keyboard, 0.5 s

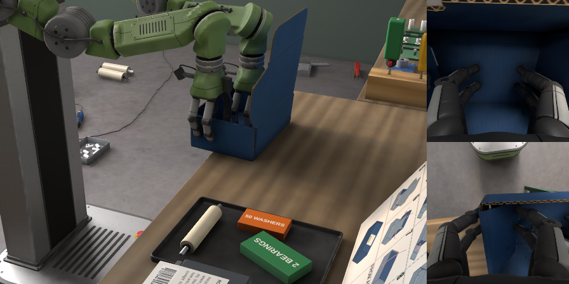R 0 609 1240, 3 100 4, 46 -5 89, 54, tips 18 -32 147, 18 38 146, -18 37 146, -18 -34 147. L 97 641 1343, 0 100 0, 46 0 89, 63, tips 19 40 146, 18 -39 147, -18 -39 147, -18 39 147. Base. Camera 1409, 0 46 89, 100 -1 0

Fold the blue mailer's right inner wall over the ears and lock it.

R> a3 f4 s6 k1 j1 x24 thumb 0 11 -2 index 0 -13 -2 middle 0 -13 -2 ring 0 14 -2 L> z9
